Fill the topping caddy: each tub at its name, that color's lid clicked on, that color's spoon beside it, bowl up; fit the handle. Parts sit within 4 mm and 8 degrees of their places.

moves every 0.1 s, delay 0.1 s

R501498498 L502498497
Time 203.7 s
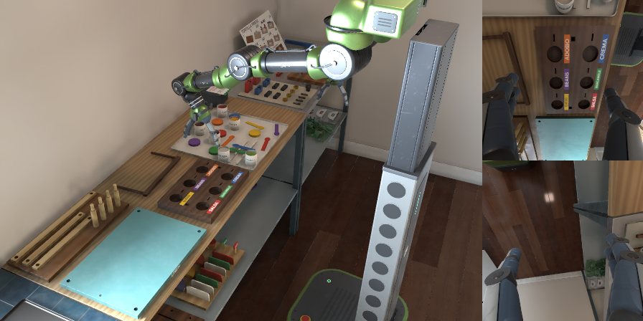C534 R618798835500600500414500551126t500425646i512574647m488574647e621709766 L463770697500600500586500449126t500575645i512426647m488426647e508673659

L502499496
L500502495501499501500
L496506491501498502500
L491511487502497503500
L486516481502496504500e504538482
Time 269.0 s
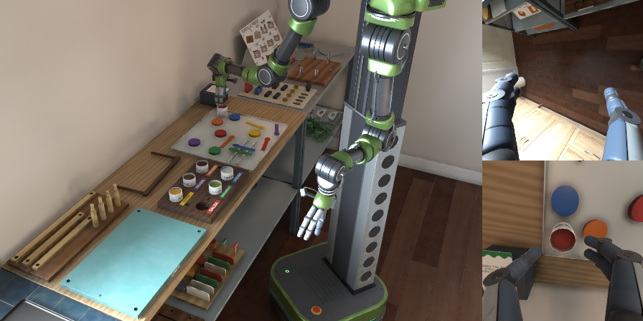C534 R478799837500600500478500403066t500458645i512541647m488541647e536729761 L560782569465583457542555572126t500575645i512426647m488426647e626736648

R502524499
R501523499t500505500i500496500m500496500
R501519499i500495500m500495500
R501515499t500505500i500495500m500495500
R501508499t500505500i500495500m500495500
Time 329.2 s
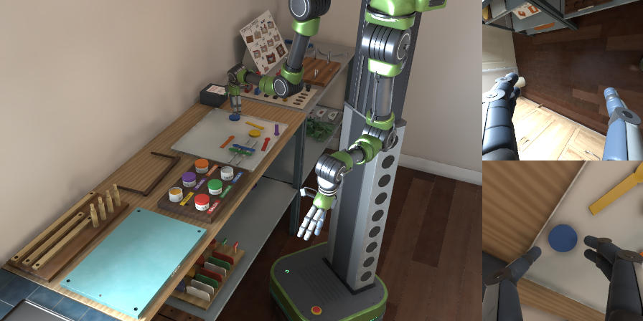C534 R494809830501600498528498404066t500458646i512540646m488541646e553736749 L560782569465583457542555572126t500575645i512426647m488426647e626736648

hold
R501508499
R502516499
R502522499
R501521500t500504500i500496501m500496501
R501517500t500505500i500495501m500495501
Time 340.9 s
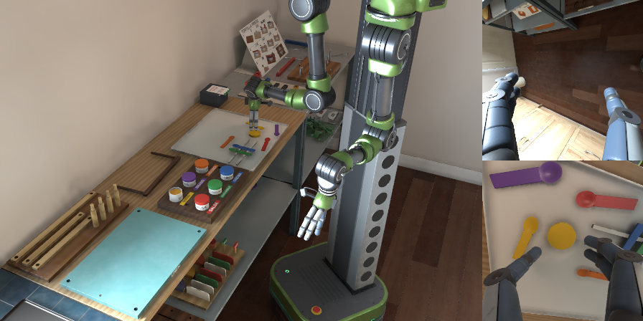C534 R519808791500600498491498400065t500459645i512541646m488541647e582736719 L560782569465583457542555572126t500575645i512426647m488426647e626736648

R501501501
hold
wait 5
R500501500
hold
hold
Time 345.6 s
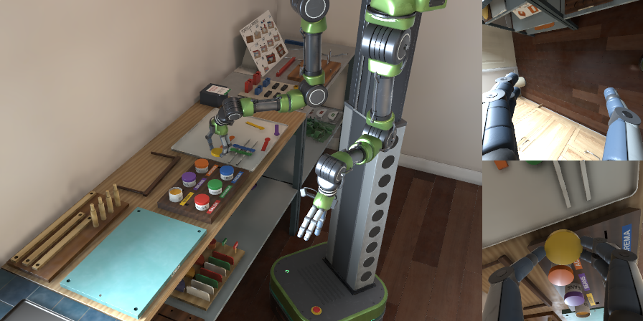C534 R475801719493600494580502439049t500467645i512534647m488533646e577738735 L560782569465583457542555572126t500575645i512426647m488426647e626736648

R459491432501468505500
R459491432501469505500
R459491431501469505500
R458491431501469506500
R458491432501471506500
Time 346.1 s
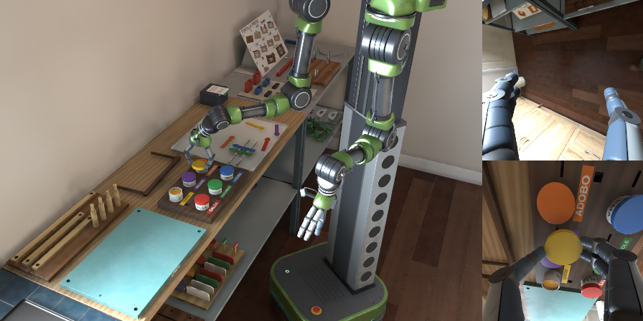C534 R457797689490599493598509483049t500467645i512534647m488533646e560738729 L560782569465583457542555572126t500575645i512426647m488426647e626736648

R459491434501474505500
R462494439501481504500
R468499448500487503500
R478506464500493502500
R488510481
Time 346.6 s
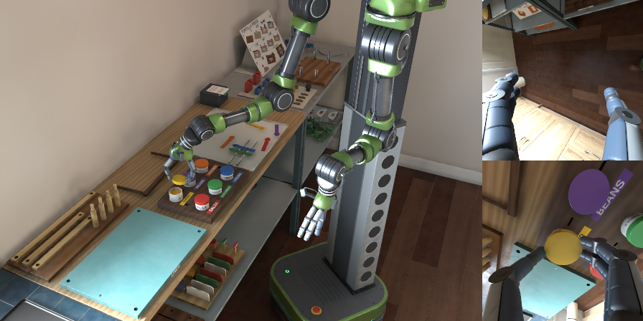C534 R441796662487599491598514514049t500467645i512534647m488533646e540733716 L560782569465583457542555572126t500575645i512426647m488426647e626736648

R496508493
hold
hold
hold
hold
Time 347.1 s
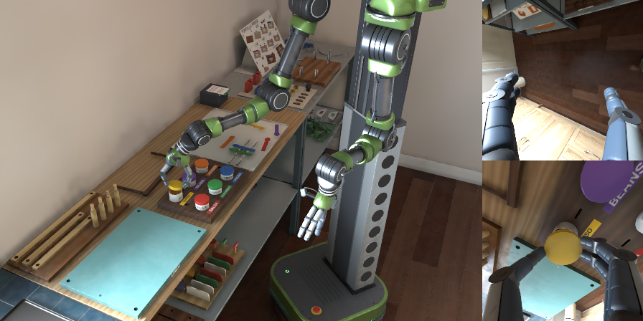C534 R439798658486599491598515516049t500467645i512534647m488533646e536731712 L560782569465583457542555572126t500575645i512426647m488426647e626736648

R501502501499500503500t500528491i500476494m500477494
R502504501498500505500t500536485i500469490m500470490
R503507501498500505500t500538485i500468490m500469490
R502507501498500503500t500537485m500468490
R502507501i500467489
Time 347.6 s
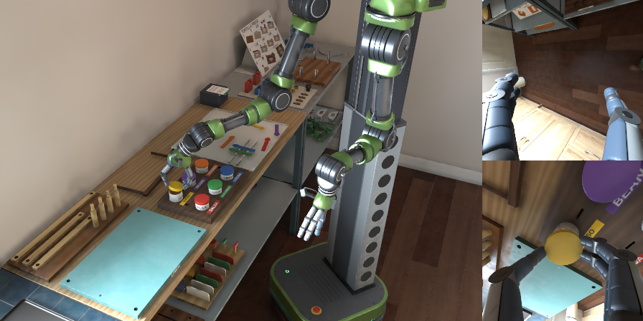C534 R439800658482598489597520515049t500468644i512534646m488533646e537732714 L560782569465583457542555572126t500575645i512426647m488426647e626736648

R501507501
R500506501
R500506500
R499503500
R498502499
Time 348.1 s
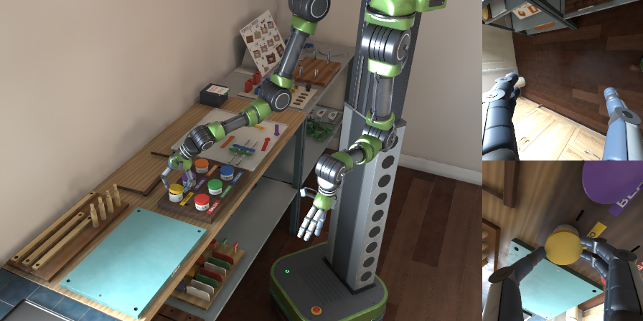C534 R439803658481598488597520515049t500468644i512534646m488533646e537732713 L560782569465583457542555572126t500575645i512426647m488426647e626736648

R497500499501500499500
R497500498502500497500
R496500498504500493500
R496502498506500488500
R496503498508500486500
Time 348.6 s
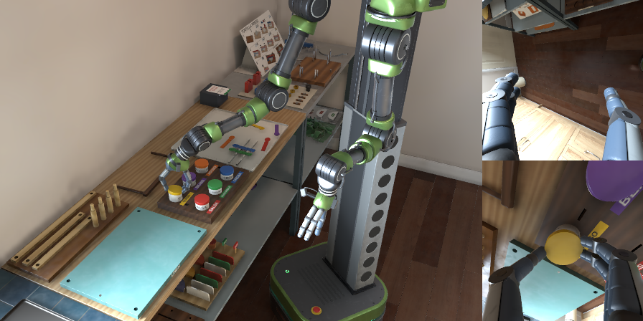C534 R438804658486599492598515516049t500468644i512534646m488533646e534730711 L560782569465583457542555572126t500575645i512426647m488426647e626736648

R497503498509500486500
R499502499506500490500
R501502501
R502504502
R502506502
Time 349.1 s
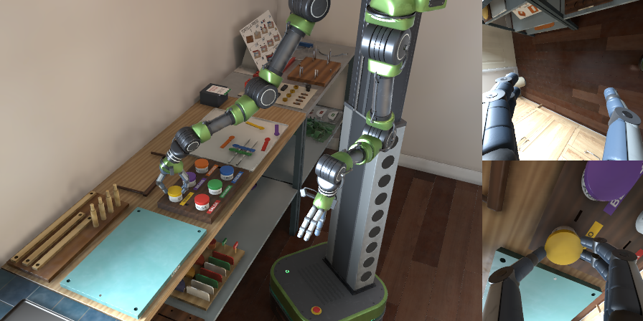C534 R437805657502600501599498516049t500468644i512534646m488533646e523723705 L560782569465583457542555572126t500575645i512426647m488426647e626736648

R502508501
R502511501
R502513501
R502513501
R502513501t500537485i500468490m500468490
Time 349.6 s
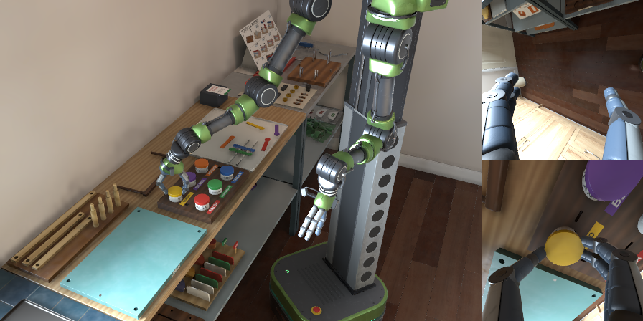C534 R437806657502600500599498516048t500469644i512534646m488533646e522722704 L561782569465583457542556572126t500575645i512426647m488426647e626736648

hold
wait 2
R502504501t500519495i500483497m500483497
R501497501t500499500i500499500m500499500
R500496501t500499500i500501500m500501500
Rt500498500i500502500m500502500
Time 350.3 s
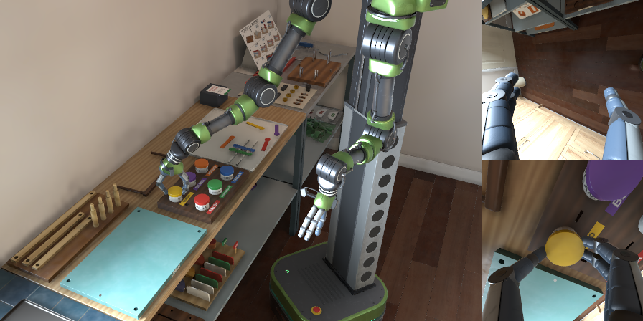C534 R437806657502600500599498516050t500468644i512536646m488535646e522722704 L560782569465583457542555572126t500575645i512426647m488426647e626737648

Rt500497500i500503500m500503500
Rt500494501i500503500m500503500
R502499500500500500500t500494501m500503500
R501499500i500501500m500501500
Rt500497501i500499500
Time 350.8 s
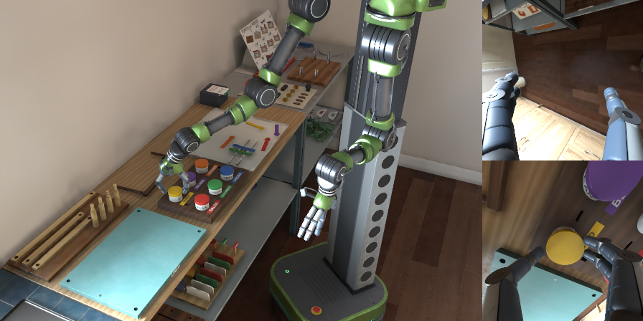C534 R437806657502600500599498516061t500462644i512540646m488539646e522722704 L560782569465583457542555572126t500575645i512426647m488426647e626736648

R501498501
R501492501
R501486501
R501482501
R502483502
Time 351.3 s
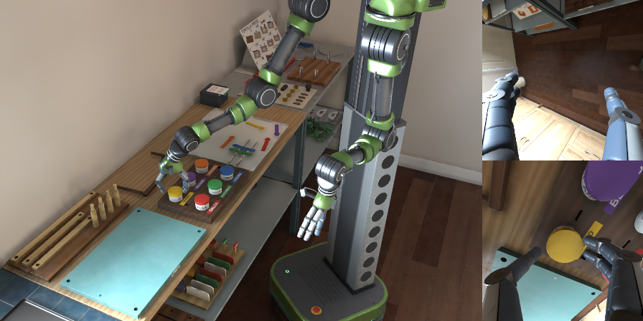C534 R437804657502600501599497516063t500459645i512540646m488540646e523723705 L560782569465583457542555572126t500575645i512426647m488426647e626736648

R504486506
R508488513500501500500t500504500i500496500m500496500
R516491527500505500500t500512500i500488500m500488500
R525493543500509499500t500512500i500488500m500488500
R533497557500517498500t500512500i500488500m500488500
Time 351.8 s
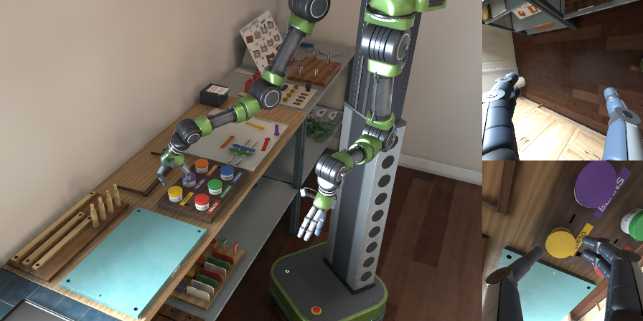C534 R440797663502600500599498513051t500466645i512533647m488533647e531729711 L560782569465583457542555572126t500575645i512426647m488426647e626736648

R537499566499524497500t500502500i500499500m500499500
R539501569499530497500t500510497i500492498m500492498
R539501569499533497500t500503500i500497500m500497500
R539501569499535498500t500504500i500496500m500496500
R539501569499536498500t500500501i500500501
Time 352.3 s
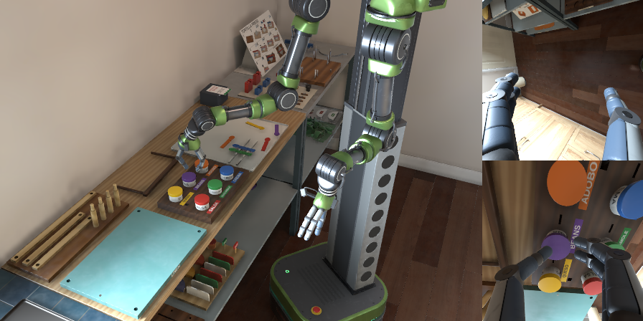C534 R456797691506600497596494474030t500477644i512524646m488524646e551737726 L560782569465583457542555572126t500575645i512426647m488426647e626736648

R540502570499537499500t500514495i500489497m500489497
R540502569499537499500t500501500i500498500m500498500
R541502569500537499500t500510497i500491498m500492498
R540502569500537499500t500494503i500503502m500503502
R540502569500537500500i500503501
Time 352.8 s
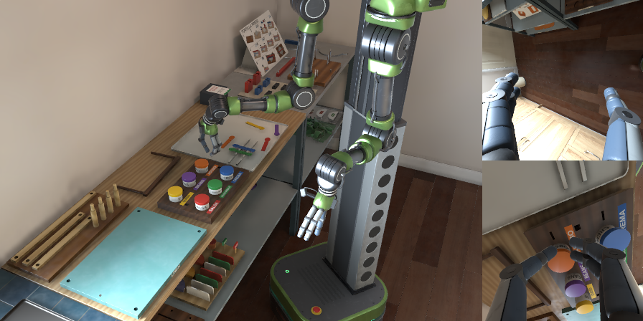C534 R472798718504600492572491431018t500483643i512518645m488518645e566738732 L560782569465583457542555572126t500575645i512426647m488426647e626736648

R540502569500537500500
R540502569501537501500
R540501570502538501500
R540502570502538501500
R540502569502538501500
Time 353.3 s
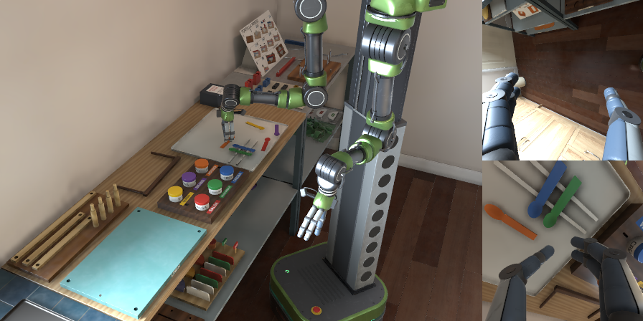C534 R490798752497600491518491402025t500478646i512521646m488521647e582737730 L560782569465583457542555572126t500575645i512426647m488426647e626736648

R540502569503538501500
R540502569503538501500
R540502569504538500500
R540503569504537500500
R539504569504533500500
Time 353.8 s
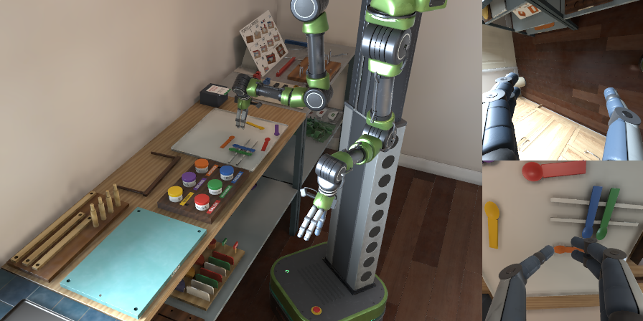C534 R506799779492600496467493406026t500478646i512521646m488521647e581737725 L560782569465583457542555572126t500575645i512426647m488426647e626736648

R537507567504527500500
R532513557503518500500
R525520545503511499500
R516525527
R508525513
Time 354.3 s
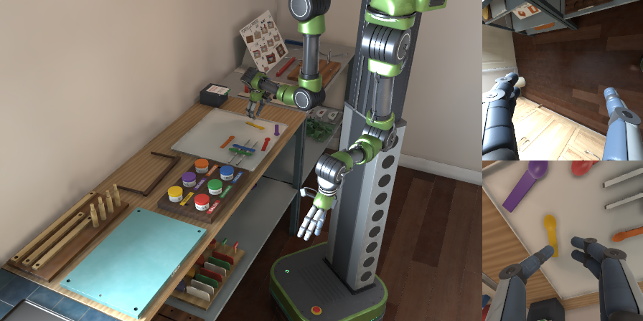C534 R521804807491600503435497424026t500478646i512521646m488521647e571738727 L560782569465583457542555572126t500575645i512426647m488426647e626736648

R502517504
hold
hold
hold
hold
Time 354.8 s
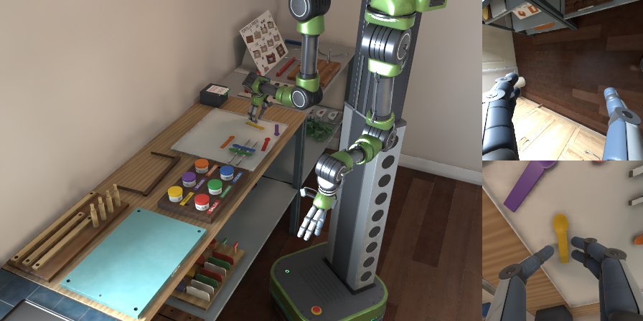C534 R522810808492600504434498425026t500478646i512521646m488521647e570738728 L560782569465583457542555572126t500575645i512426647m488426647e626736648

R501508500
R501515500
R500519500
R500517500t500504500i500496500m500495500
R500514500t500505500i500495500
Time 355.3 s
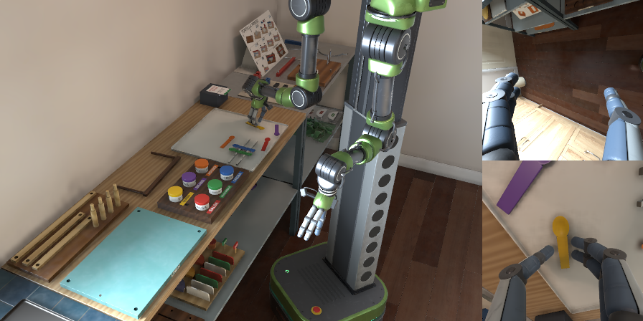C534 R522815808492600504434498425026t500478646i512521646m488521647e570738729 L560782569465583457542555572126t500575645i512426647m488426647e626736648

R501511500t500505500m500494500
R501507500t500505500i500495500m500494500
Rt500505500i500495500m500494500
Rt500505500m500494500
Rt500503499i500498499m500497499
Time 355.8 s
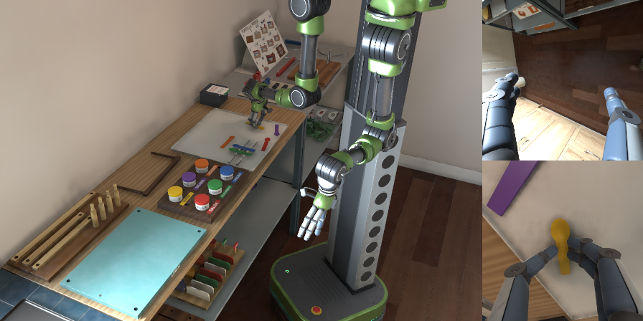C534 R522818809492600505434498425012t500485646i512515647m488513647e569738730 L560782569465583457542555572126t500575645i512426647m488426647e626736648

Rt500505497i500496498m500496497
hold
Rt500507498i500495499m500495498
Rm500496500
R501501499499499500500
Rt500504499i500496499m500496499
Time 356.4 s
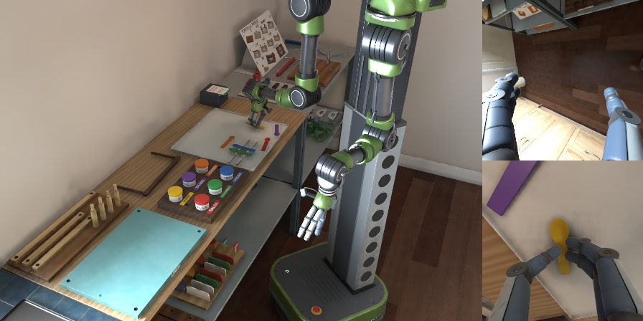C534 R522818809492600505434498425005t500489644i512513646m488510646e569738730 L560782569465583457542555572126t500575645i512426647m488426647e626736648

hold
Rt500506498i500495498m500495498
hold
Rt500507497i500494498m500493498
hold
R501501500t500509496i500493498m500492497
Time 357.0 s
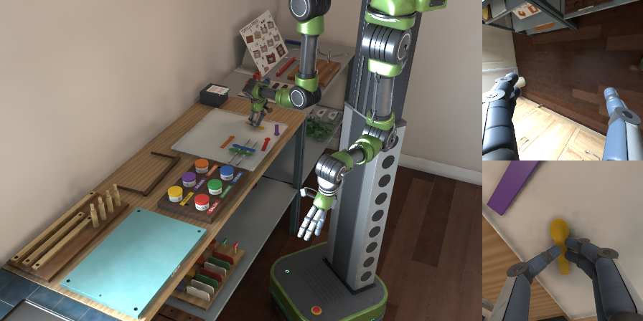C534 R522818809492600504435498424004t500489644i512511646m488510647e569738730 L560782569465583457542555572126t500575645i512426647m488426647e626736648

R501494500
R501485500500501501500t500510495i500493497m500491496
R501473500
R501465500500500500500t500512495i500492497m500489495
R501467499
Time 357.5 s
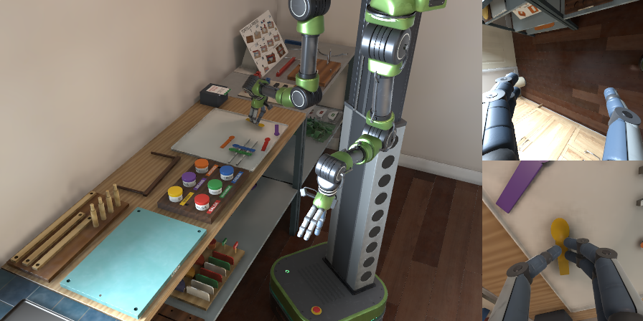C534 R522812809491600504434497425003t500490644i512510646m488510647e570738729 L560782569465583457542555572126t500575645i512426647m488426647e626736648

R501474499t500513494i500491496
R500485499
R500493500
hold
hold
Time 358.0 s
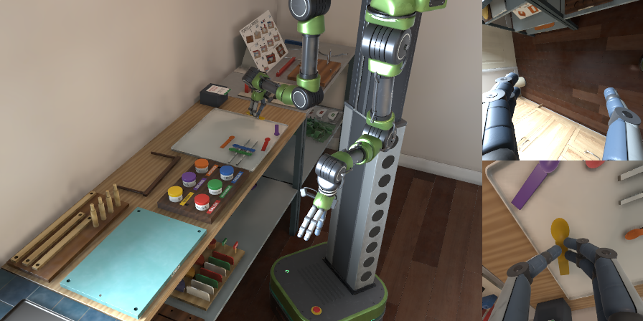C534 R522804808492600504435498424003t500490644i512510646m488510647e571738728 L560782569465583457542555572126t500575645i512426647m488426647e626736648

hold
B502506500
B506515500
B511527500
B515537500
B518546500
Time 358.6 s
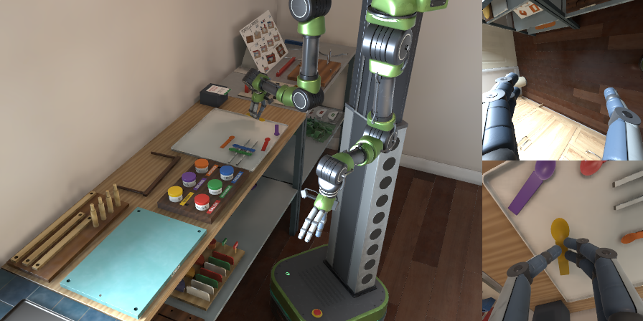C534 R523804804492600503435497424003t500490644i512510646m488510647e571738721 L561781565465583456542556571126t500575645i512426647m488426647e626736641

B520552500
B522557500
B524561500
R500500502 B525562500
B524561500
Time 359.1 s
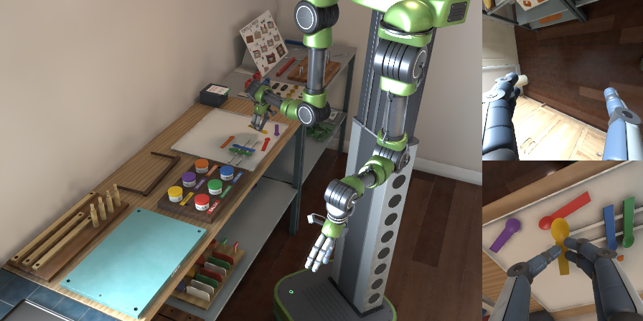C534 R525804768492600504435497424003t500490644i512510646m488510647e574738684 L563782529465583457542555572126t500575645i512426647m488426647e629736604

B523558500
B521553500
B518546500
B515538500
B511529500
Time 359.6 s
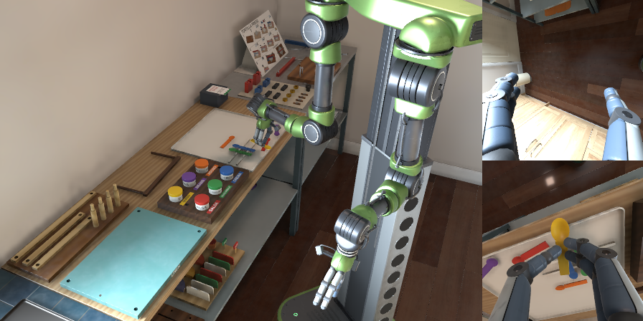C534 R527803739492600504435498424003t500490644i512510646m488510647e576738659 L565783500465583457542555572126t500575645i512426647m488426647e631736579

B507518500
B503507500
hold
hold
R492499496500498502500 B500501500
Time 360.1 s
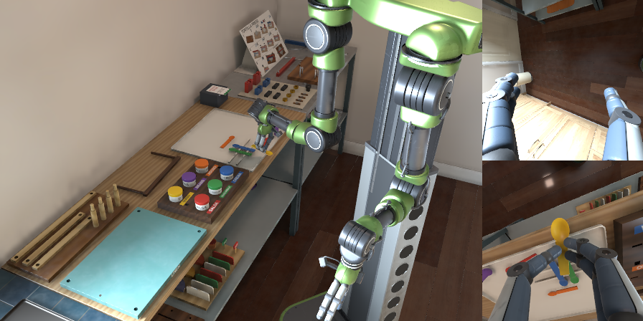C534 R528803730492600504435498424003t500490644i512510646m488510647e576738650 L566782491465583457542555572126t500575645i512426647m488426647e632736570

R482496488501496505500
R467493479501497513500
R455493474501501521500
R445494473498507531500
R441494473494513538500
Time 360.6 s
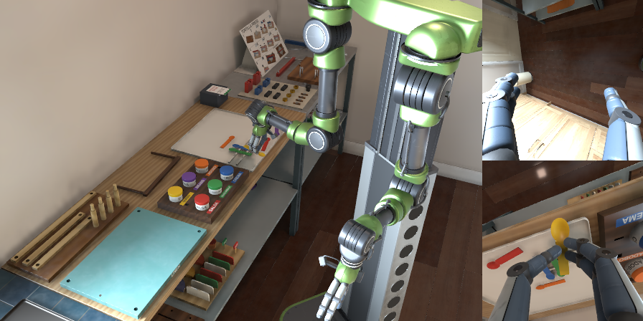C534 R515802724475597505437488423003t500490644i512510646m488510647e580738647 L566782491465583457542555572126t500575645i512426647m488426647e632736569

R440491473489518542500
R442489471486521542500
R445485470482522540500
R448483468479522538500
R452481469476523536500
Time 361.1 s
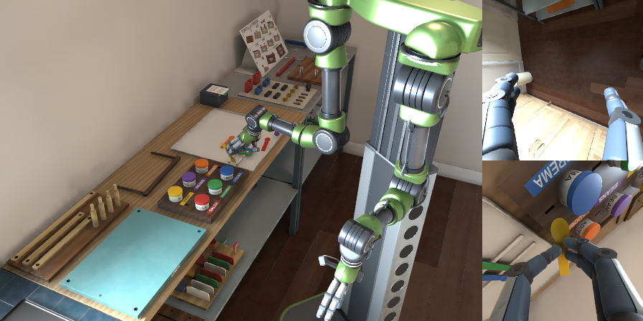C534 R490798712430571505439443444003t500490644i512510646m488510647e584737644 L566782491465583457542555572126t500575645i512426647m488426647e632736570

R455481470473523534500
R459481471470523532500
R462481472468522529500
R466482474466522527500
R469483475464522524500
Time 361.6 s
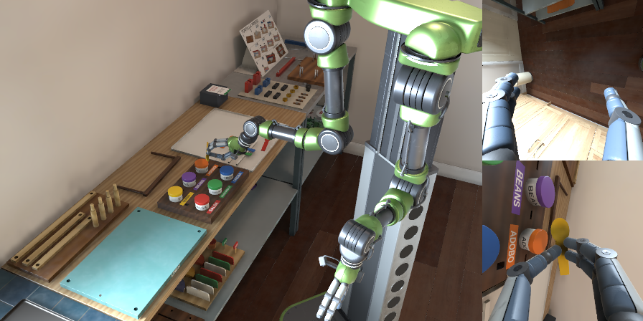C534 R468788698406529515470405499003t500490644i512510646m488510647e588737645 L566782491465583457542555572126t500575645i512426647m488426647e632736570

R472484476462521522500
R474487476460520519500
R476489477459520517500
R478492478458519515500
R480493478457518513500
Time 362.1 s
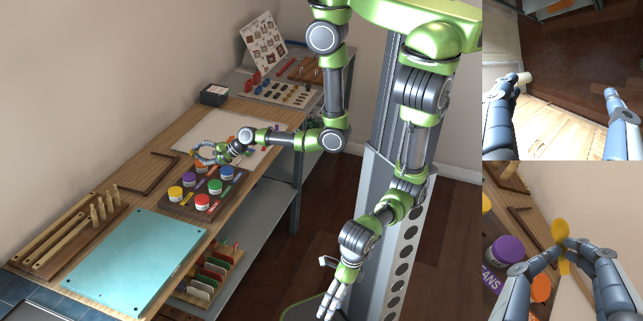C534 R457782689407515532504415552003t500490644i512510646m488510647e587737648 L566782491465583457542555572126t500575645i512426647m488426647e632736570

R482495478457517511500
R483498476456516509500
R484502475457515507500
R482507475460513504500
R481513475465511501500
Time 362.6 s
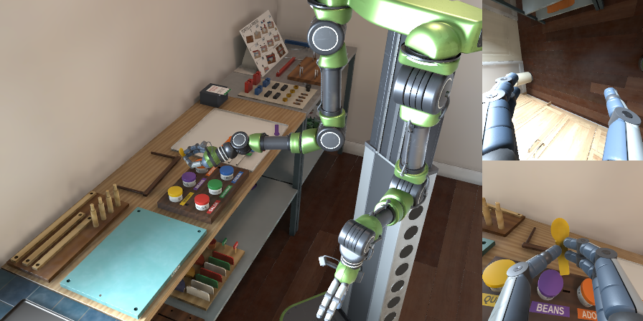C534 R449781679414527544534466588003t500490644i512510646m488510647e584738652 L566782491465583457542555572126t500575645i512426647m488426647e632736570

R483524479474507498500
R487534485483504496500
R494535492491502496500
R498528497
R501516500
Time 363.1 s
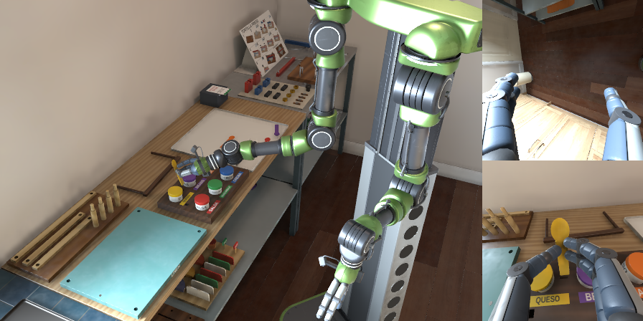C534 R442794670420545540545499590003t500490644i512510646m488510647e574738654 L566782491465583457542555572126t500575645i512426647m488426647e632736570

hold
hold
hold
hold
hold
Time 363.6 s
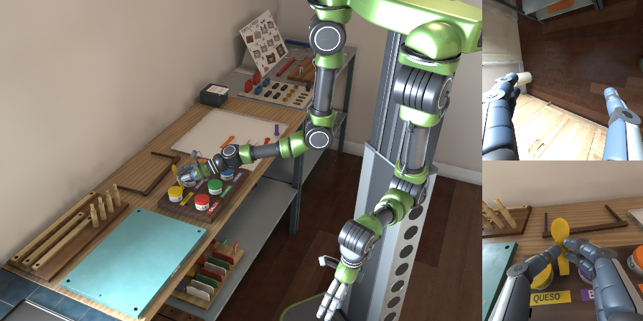C534 R442797670421546540545499590003t500490644i512510646m488510647e574738654 L566782491465583457542555572126t500575645i512426647m488426647e632736570

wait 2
R501499500
hold
R500500500
R500502499502502501500
R499503498503503501500
R499504499
R499503500
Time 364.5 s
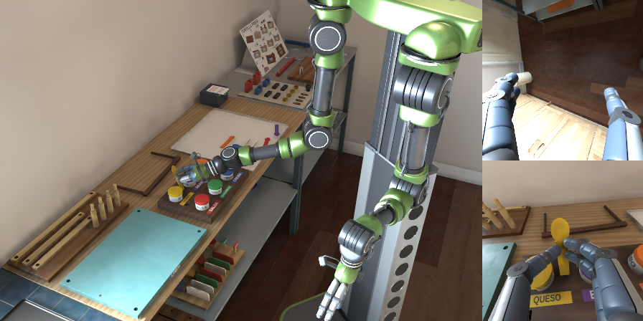C534 R442797670421544543546497589003t500490644i512510646m488510647e573738654 L566782491465583457542555572126t500575645i512426647m488426647e632736570

R499503501
R500503501
R500503501
R502503499501500503500
R505502497503500508500
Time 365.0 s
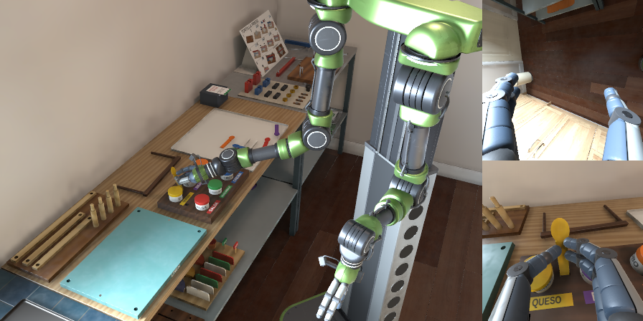C534 R441799670421543543547497588003t500490644i512510646m488510647e571738655 L566782491465583457542555572126t500575645i512426647m488426647e632736570

R508503496505500511500
R510504495507499513500
R512506495507500515500
R511506497507500515500
R509507498506501513500
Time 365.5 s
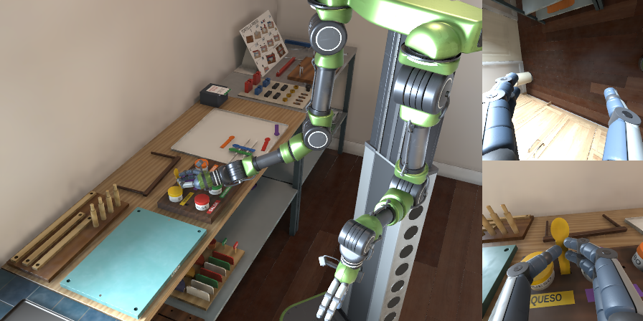C534 R444801668415526545546498589003t500490644i512511646m488511647e572738655 L566782491465583457542555572126t500575645i512426647m488426647e632736570

R507508500504501509500
R504508500
R503508501
hold
R500503501
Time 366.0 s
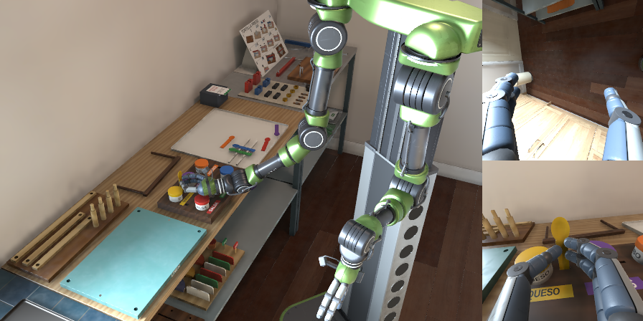C534 R446804668413515547547499588003t500490644i512511646m488510647e568738655 L566782491465583457542555572126t500575645i512426647m488426647e632736570

hold
hold
R500500500500500500500
hold
hold
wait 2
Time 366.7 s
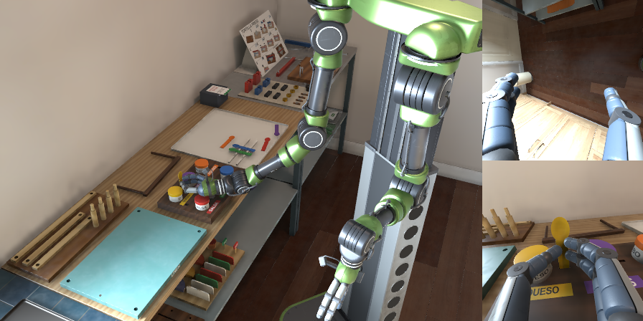C534 R446804668413514547547498588003t500490644i512511646m488510647e567738655 L566782491465583457542555572126t500575645i512426647m488426647e632736570

Rt500510495i500492496m500489495
Rt500503498i500497498m500496497
Rt500495501i500503500m500503499
Rt500492502i500506501m500506500
R501499501t500491503i500507502m500507501
Rt500492502i500504501m500505501
R504498499t500498500
R510496496
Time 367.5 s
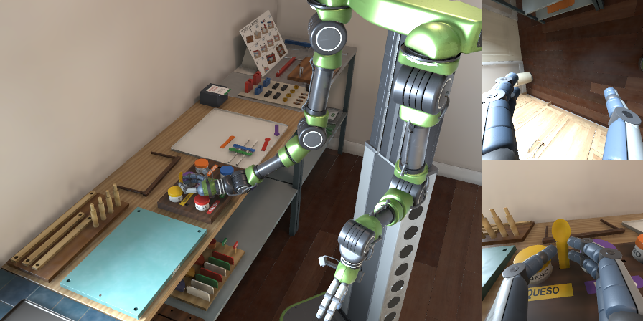C534 R446804668413515547547499588018t500481646i512517647m488516646e568738655 L566782491465583457542555572126t500575645i512426647m488426647e632736570

R514495493
R514494493t500501500
R512491494
R509488496
R507483497
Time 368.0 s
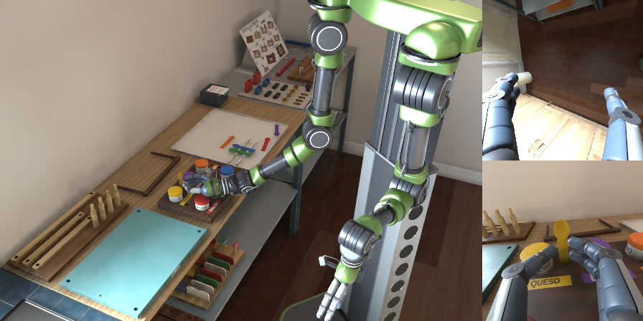C534 R451802665413515547547499588018t500482646i512516646m488517647e575738655 L566782491465583457542555572126t500575645i512426647m488426647e632736570

R505478498
R503475499
R502477500
R501482501
hold
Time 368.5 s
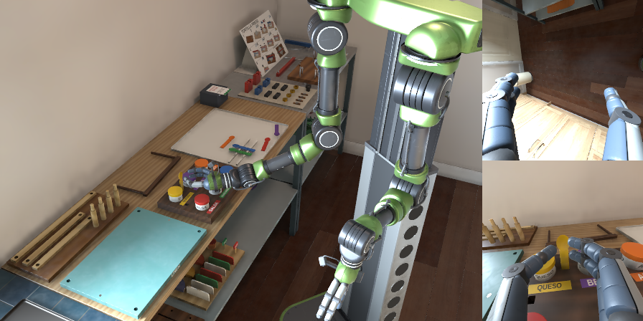C534 R452793664413515547547499588017t500482646i512516646m488517647e582738655 L566782491465583457542555572126t500575645i512426647m488426647e632736570

hold
hold
B499499500
B493494500
B481485500
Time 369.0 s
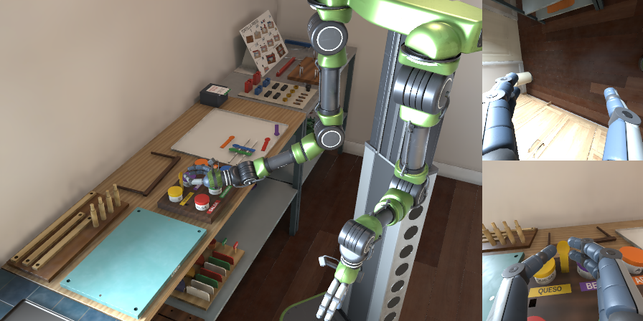C534 R452791665413515547547499588017t500482646i512516646m488517647e583738655 L566782491465583457542555572126t500575645i512426647m488426647e632736570

B468476500
B461471500
B461470500
B466474500
B477483500
